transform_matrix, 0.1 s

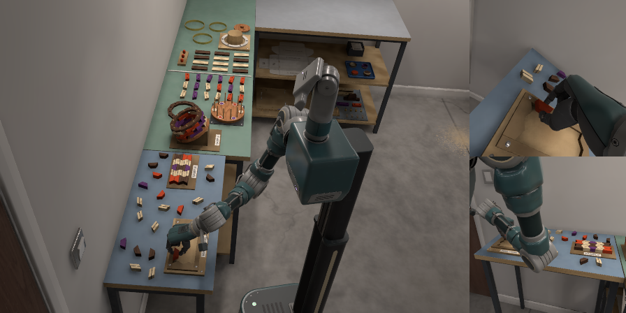R 500 12 55, 10 -4 -99, 96 -25 11, 6, tips 15 32 124, 15 61 125, 7 45 63, -10 43 56, -22 42 51. Base. Camera 570 1023 1433, -18 -72 -67, -98 20 5
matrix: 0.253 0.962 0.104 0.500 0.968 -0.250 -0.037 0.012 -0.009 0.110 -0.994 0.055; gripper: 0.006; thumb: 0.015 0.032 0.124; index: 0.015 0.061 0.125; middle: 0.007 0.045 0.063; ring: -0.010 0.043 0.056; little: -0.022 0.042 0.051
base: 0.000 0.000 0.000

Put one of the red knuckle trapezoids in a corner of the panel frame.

matrix: 0.252 0.962 0.103 0.501 0.968 -0.250 -0.036 0.013 -0.009 0.109 -0.994 0.045; gripper: 0.000; thumb: 0.016 0.043 0.121; index: 0.017 0.050 0.122; little: -0.021 0.041 0.051
